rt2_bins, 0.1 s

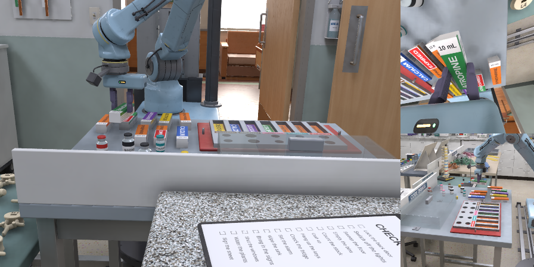R 524 -76 950, 1 0 -100, -13 -99 0, 29. Base. Camera 1495 142 1189, -95 0 -30, -1 100 3

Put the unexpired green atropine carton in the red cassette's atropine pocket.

0 123 146 129 128 128 130 156 128 128 128
